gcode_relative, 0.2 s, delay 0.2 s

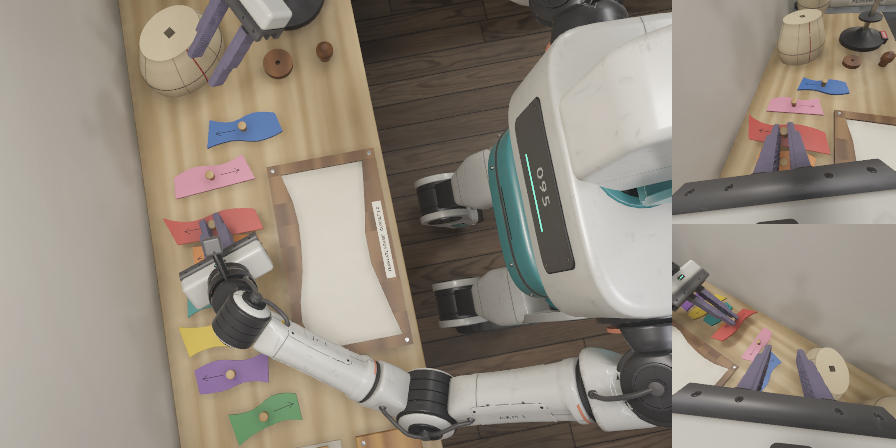R 553 -293 204, 60 31 -74, 46 -89 0, 46. L 601 -68 75, 23 -65 -73, -94 -35 0, 14. Base. Camera 409 109 1039, -2 -15 -99, -99 15 -1

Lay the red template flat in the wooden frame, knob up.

T2 G91 G1 X-31.4 Y32.7 Z0.6 A0.0 B0.4 C0.1 S0.1
